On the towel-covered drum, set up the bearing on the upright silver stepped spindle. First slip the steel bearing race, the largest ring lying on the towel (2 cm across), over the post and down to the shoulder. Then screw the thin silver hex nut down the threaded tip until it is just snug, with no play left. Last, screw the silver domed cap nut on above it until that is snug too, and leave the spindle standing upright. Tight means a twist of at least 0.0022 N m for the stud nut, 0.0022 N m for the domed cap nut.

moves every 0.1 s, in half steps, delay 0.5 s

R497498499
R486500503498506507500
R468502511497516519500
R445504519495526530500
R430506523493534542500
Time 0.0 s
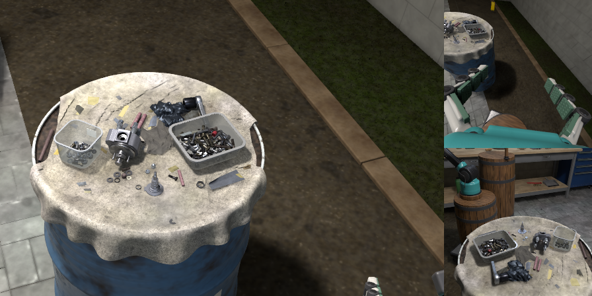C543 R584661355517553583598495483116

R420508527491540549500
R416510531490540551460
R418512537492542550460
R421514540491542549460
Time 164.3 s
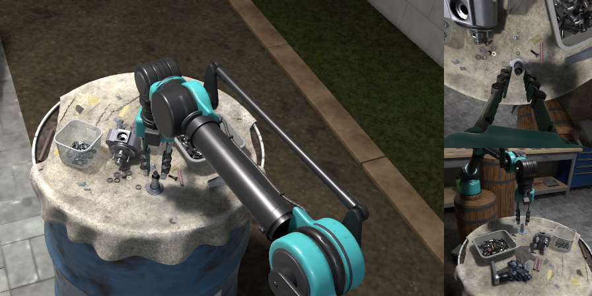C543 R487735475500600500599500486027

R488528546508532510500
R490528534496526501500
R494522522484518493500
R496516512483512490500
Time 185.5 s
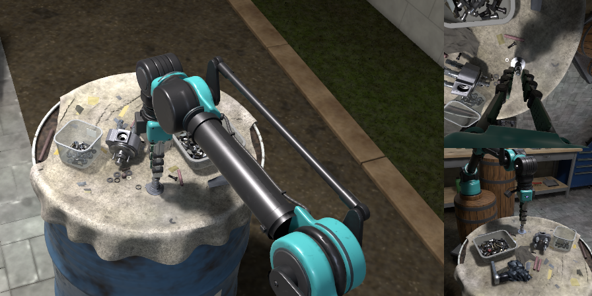C543 R487733475500600500534500406017

R501496497502482499500
hold
R501496497
R502498499500502500491
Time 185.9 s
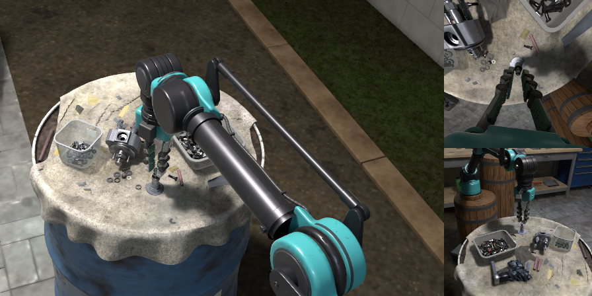C543 R487732475500600500591500459017

hold
R501496497
hold
hold
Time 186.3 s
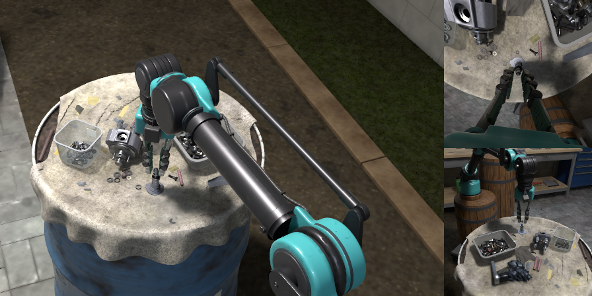C543 R487732475500600500599500483017

hold
hold
R501498497500532500500
R501498497501574502500
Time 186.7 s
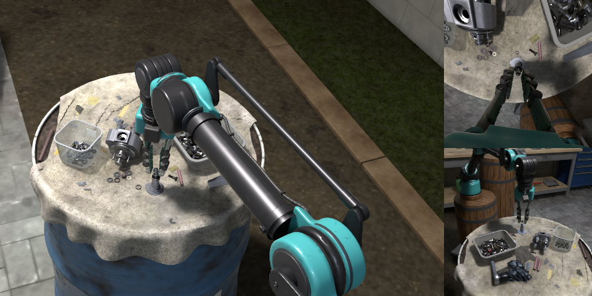C543 R487733475500600500598500482016

R501498497501600502500
R501498497500606500500
R501498497500608500500
R501498497500608500500
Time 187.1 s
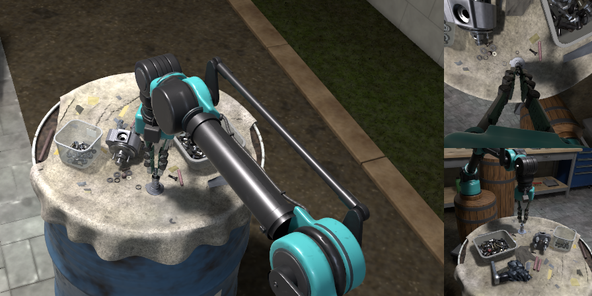C543 R487733475500600500598500479010

R502498499500606500500
R502498499501606502500
R501498497501608502500
R501498497500608500500
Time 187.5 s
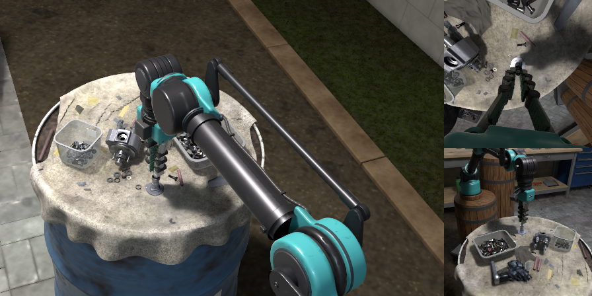C543 R487733475500600500559500419010

R499498498498606501500
R501498497500606500500
R501498497500608500500
R501498497501608502500
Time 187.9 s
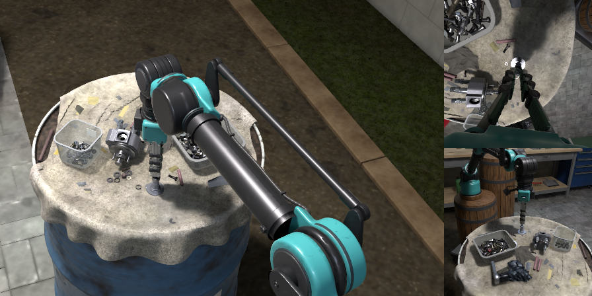C543 R487733475500600501482501402010

R502498499501608502500
R501498497500606500500
R501498497500606500500
R501498497500608500500
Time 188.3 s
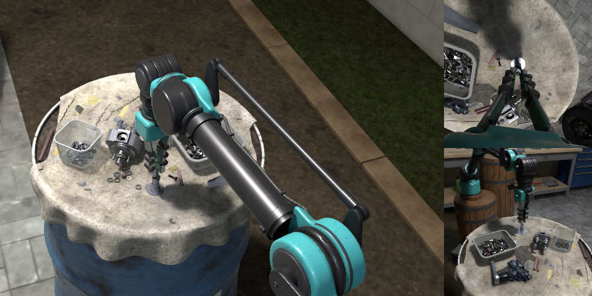C543 R487733475500600500417500444010

R501498497501608502500
R501498497501606502500
R502498499500606500500
R502498499500608500500
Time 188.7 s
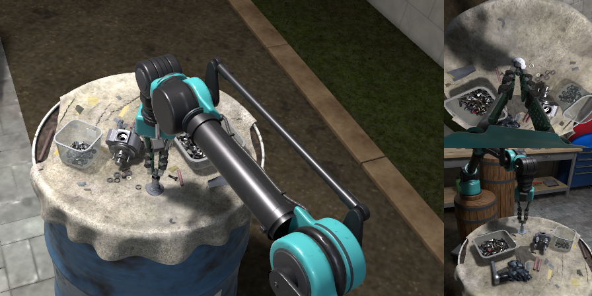C543 R487733475500600500402500521010

R501498497500608500500
R501498497501608502500
R501498497501606502500
R501498497500606500500
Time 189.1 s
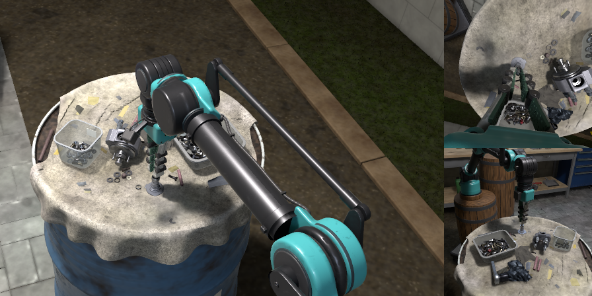C543 R487733474500600500448500585010

R502498499500576500500
R502498499500532500500
hold
hold
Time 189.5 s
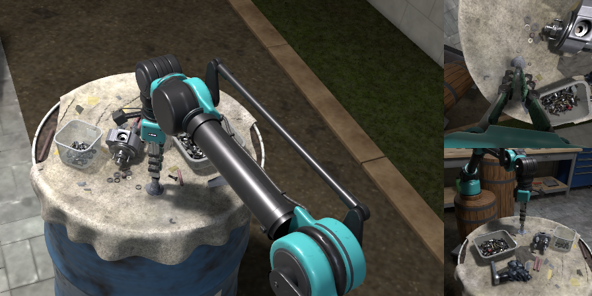C543 R487733475500600500526500597010

R501498497500498500507
hold
hold
hold
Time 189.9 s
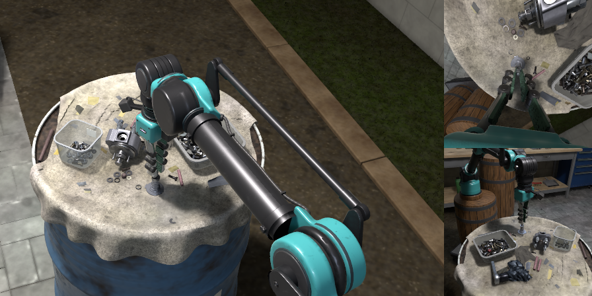C543 R487733475500600500565500576010

hold
hold
R501494497500486500500
R501494497500446500500
R501496497500410500500
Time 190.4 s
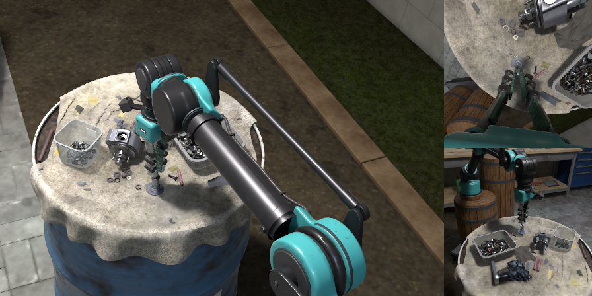C543 R487733475500600500565500576014

R501496497502396499500
R501496497500394500500
R501494497500394500500
R502494499500392500500
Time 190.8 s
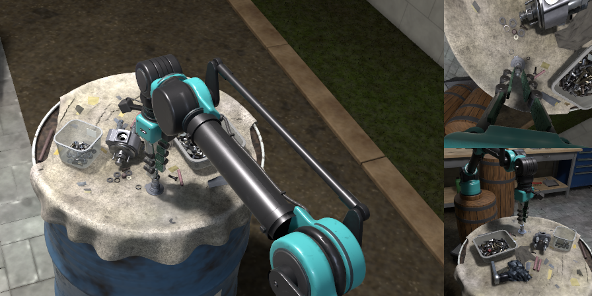C543 R487733475500600500561500579017

R501496497500392500500
R501496497500394500500
R501496497500394500500
R501496497500392500500
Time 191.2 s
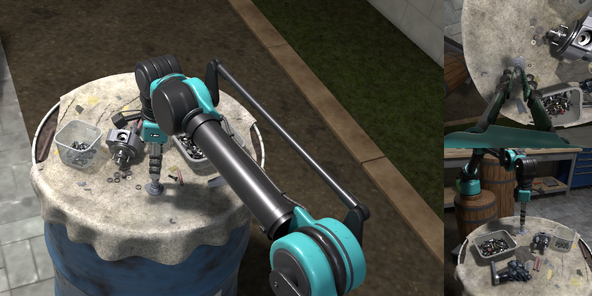C543 R487733474500600500493500600017

R501496497500392500500
R502496499500392500500
R502496499500394500500
R501496497500394500500
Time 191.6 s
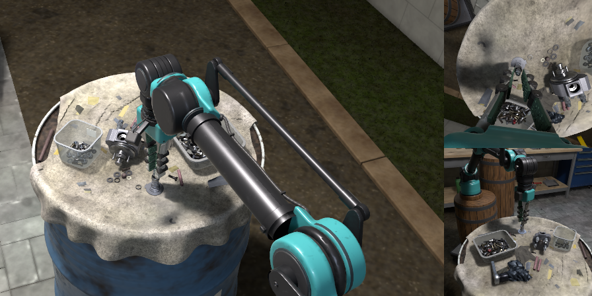C543 R487733475500600500423500564017

R501496497500392500500
R501496497500392500500
R501496497502394499500
R501496497502394499500
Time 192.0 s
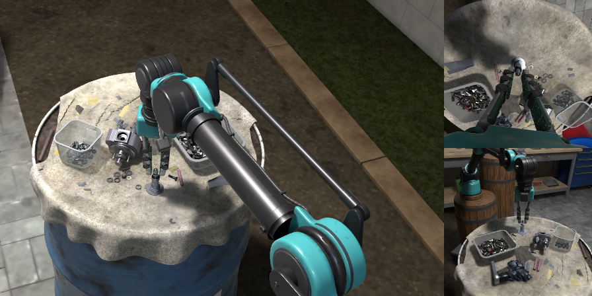C543 R487733475500600500401500489017

R501496497500392500500
R501496497500392500500
R501496497500394500500
R501496497500394500500
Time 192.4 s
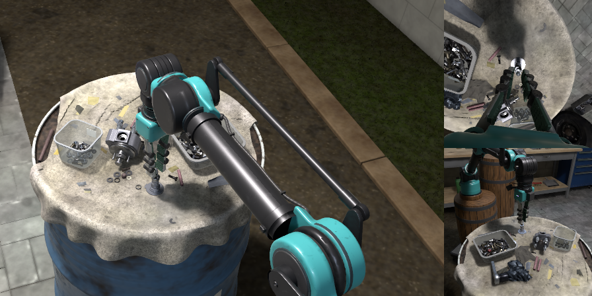C543 R487733475500600500439500421017

R501496497500392500500
R501496497500392500500
R501496497500392500500
R502496499500406500500
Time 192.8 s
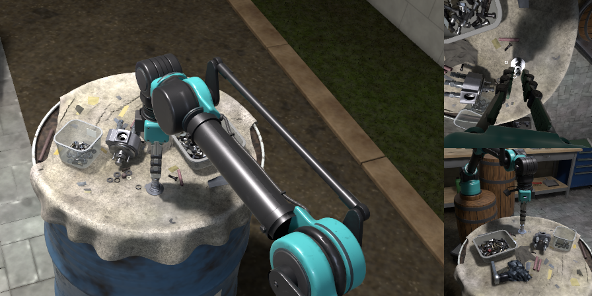C543 R487733475500600500515500401017

R502496499500446500500
hold
hold
R501496497501502502491
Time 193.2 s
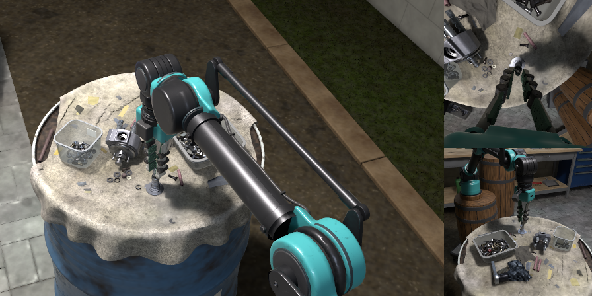C543 R487733474500600500582500442017

hold
R501496497500500500500
hold
hold
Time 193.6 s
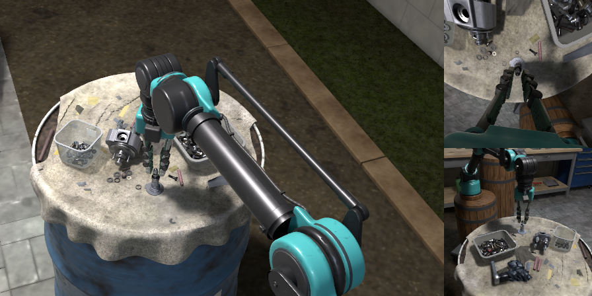C543 R487733475500600500599500483017

hold
hold
R501498497500532500497
R501500497500576500500
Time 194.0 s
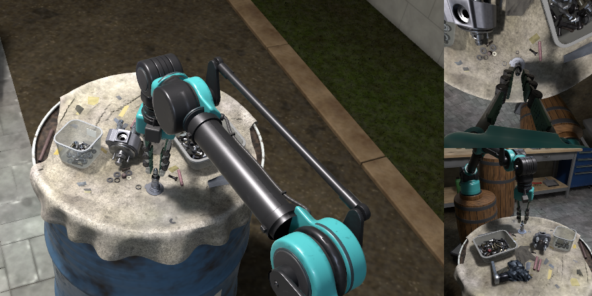C543 R487733475500600500598500482016

R501500497500600500500
R501498497502606499500
R501498497502608499500
R501498497500608500500
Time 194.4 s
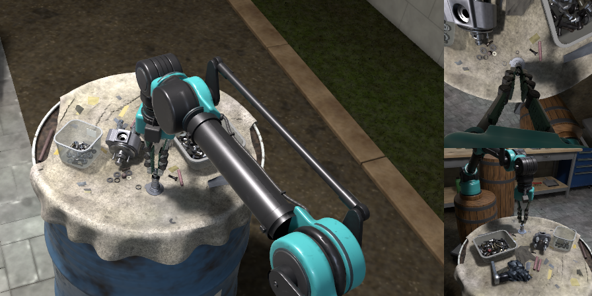C543 R487733475500600500598500483010

R502498499501608502500
R502498499500606500500
R501498497500606500500
R501498497500608500500
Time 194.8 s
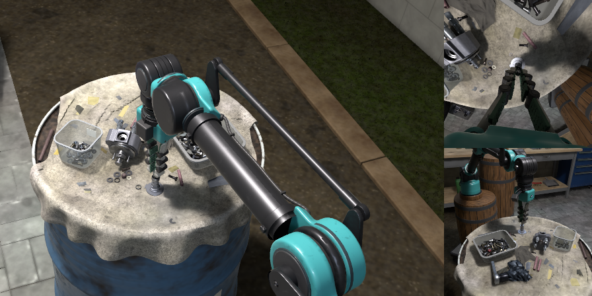C543 R487733475500600500567500426010

R501498497500608500500
R502498499500606500500
R502498499500606500500
R502498499500608500500
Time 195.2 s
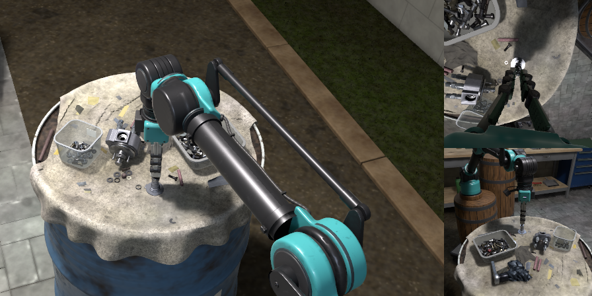C543 R487733475500600500492500400010

R501498497500608500500
R501498497500608500500
R501498497500606500500
R502498499502606499500
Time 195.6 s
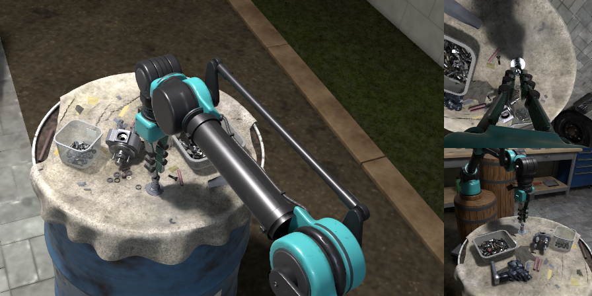C543 R487733475500600500423500436010

R502498499502608499500
R501498497500608500500
R501498497501606502500
R501498497501606502500
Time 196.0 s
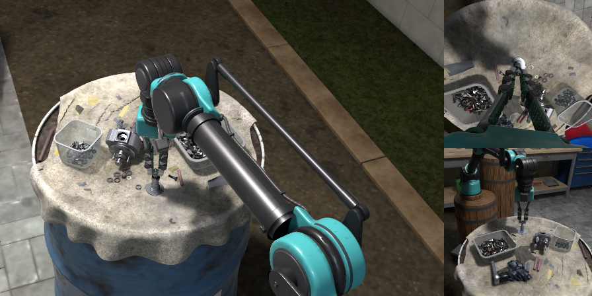C543 R487733474500600500401500512010

R501498497500608500500
R502498499500608500500
R502498499500608500500
R501498497500606500500
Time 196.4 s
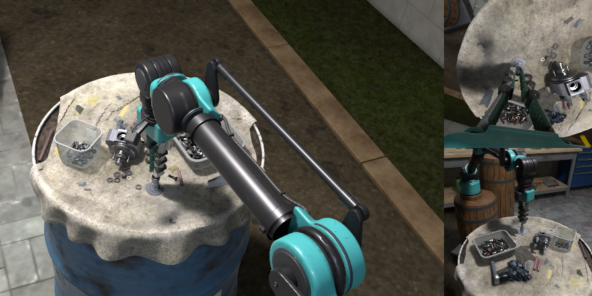C543 R487733475500600500440500580010

R501498497500574500500
R501498497500532500500
hold
hold
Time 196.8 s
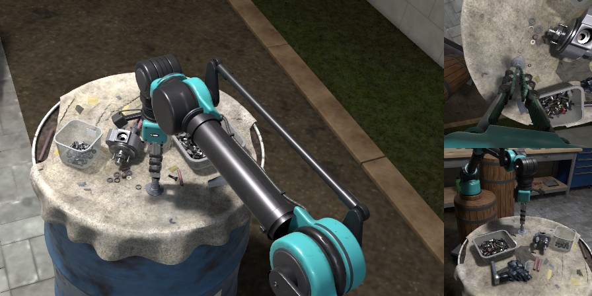C543 R487733475500600500516500599010

R501498497502498499507
hold
hold
hold
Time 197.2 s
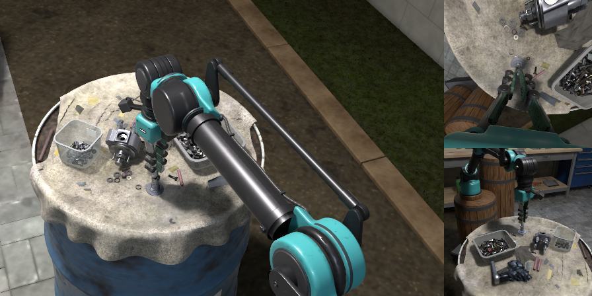C543 R487733475500600500564500576010

hold
hold
R501496497500498500500
R502496499500468500500
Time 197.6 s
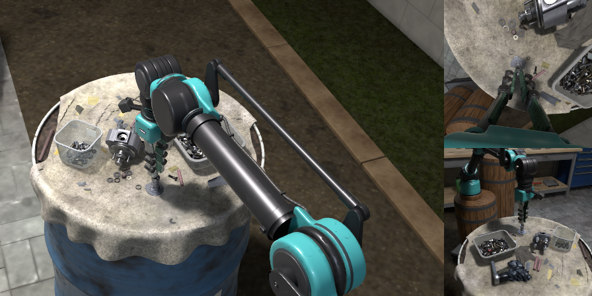C543 R487733475500600500565500576010

R502494499500426500500
R501494497500400500500
R501496497500392500500
R501496497500392500500
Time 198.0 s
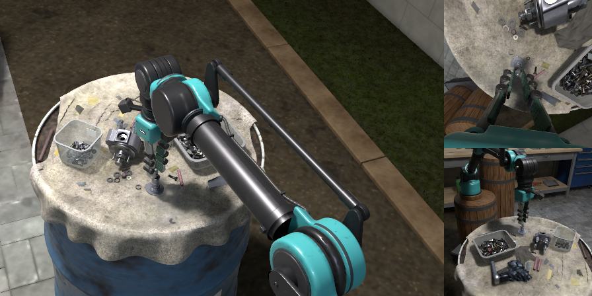C543 R487733475500600500564500577017

R501496497500394500500
R501494497500394500500
R501494497500392500500
R501496497500392500500
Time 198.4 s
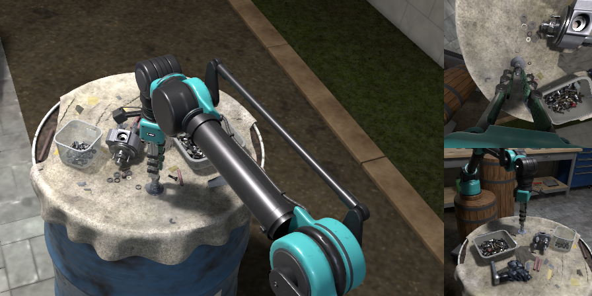C543 R487733475500600500513500599017

R501496497500394500500
R501496497500394500500
R502496499500392500500
R502496499500392500500
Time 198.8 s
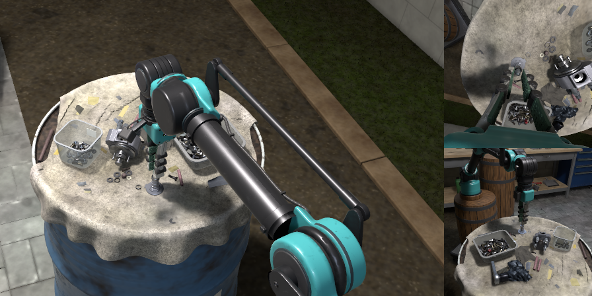C543 R487733475500600500438500578017

R501496497502394499500
R501496497502394499500
R501496497500392500500
R501496497500392500500
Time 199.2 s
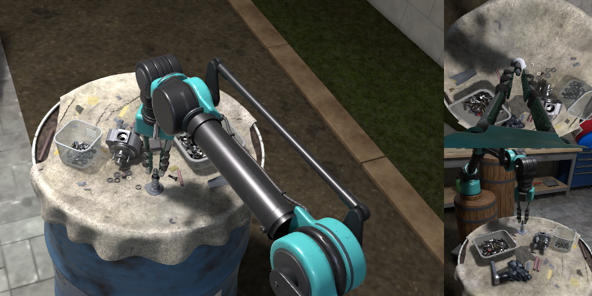C543 R487733475500600500400500509017

R501496497500392500500
R501496497500394500500
R501496497500394500500
R501496497502392499500
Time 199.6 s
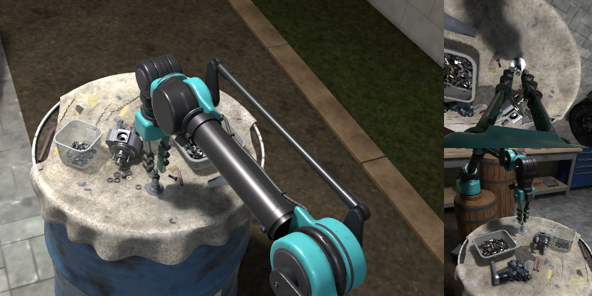C543 R487733475500600500424500435017

R501496497502392499500
R501496497500394500500
R501496497500394500500
R502496499500392500500
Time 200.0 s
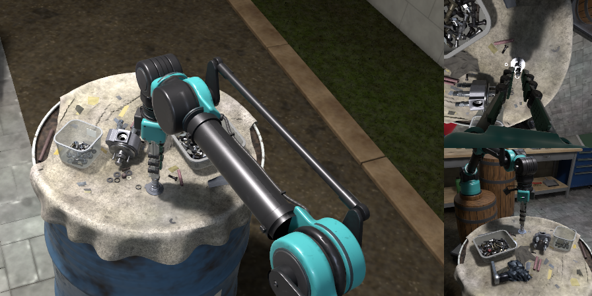C543 R487733475500600500495500400017

R501496497500394500500
R501498497500426500500
R501496497500468500500
hold
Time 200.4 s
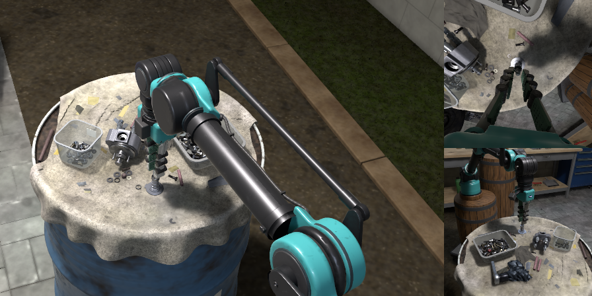C543 R487733475500600500568500427017

hold
R501498497501500502491
hold
hold
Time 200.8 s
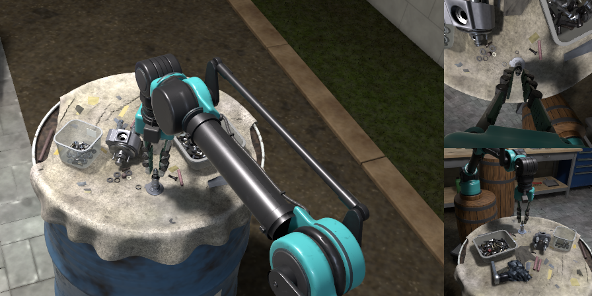C543 R487733475500600500598500482017

hold
R501496497500502500500
R501496497500532500500
R501498497500576500500
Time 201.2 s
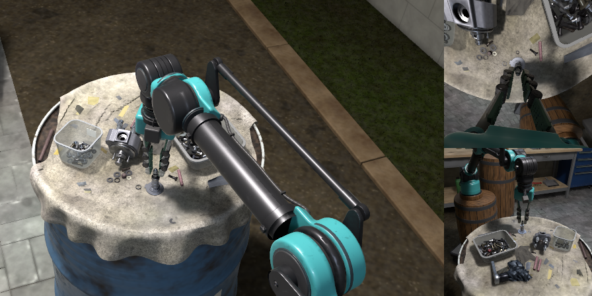C543 R487733475500600500599500483017

R502498499500600500500
R502498499500606500500
R501498497500608500500
R501498497500608500500
